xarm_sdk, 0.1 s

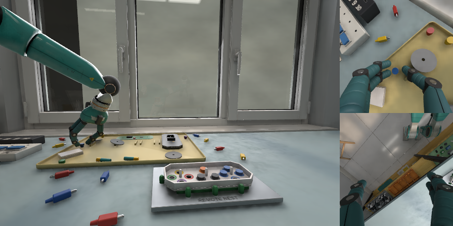R 347 -270 237, 0 0 -100, 0 100 0, 126, tips 0 -75 146, 12 74 147, -12 74 147. L 389 600 27, -20 47 -86, 97 -4 -25, 22, tips 0 21 146, 12 -19 147, -12 -19 147. Base. Head 34 6. Camera 163 52 182, 82 56 -10, 56 -83 0
right.set_servo_cartesian([346.7, -269.8, 236.8, -180.0, 0.1, -180.0])
right.set_gripper_position(850)
right.move_thumb(0.0, -74.9, 145.6)
right.move_index(11.5, 73.6, 146.7)
right.move_middle(-11.5, 73.6, 146.7)
left.set_servo_cartesian([389.2, 600.3, 27.1, -163.8, -26.8, 80.4])
left.set_gripper_position(151)
left.move_thumb(0.0, 20.5, 145.9)
left.move_index(11.5, -19.3, 146.9)
left.move_middle(-11.5, -18.6, 146.6)
base.move(0.0, 0.0, 0.0)
head.move(34.3, 5.7)

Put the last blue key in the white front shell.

right.set_servo_cartesian([346.6, -269.8, 236.9, -180.0, 0.1, -180.0])
left.set_servo_cartesian([388.9, 600.7, 26.4, -163.9, -26.8, 80.4])
left.set_gripper_position(138)
left.move_thumb(0.0, 17.9, 145.8)
left.move_index(11.5, -16.8, 146.9)
left.move_middle(-11.5, -16.7, 146.6)
base.move(-0.1, 0.0, 0.0)
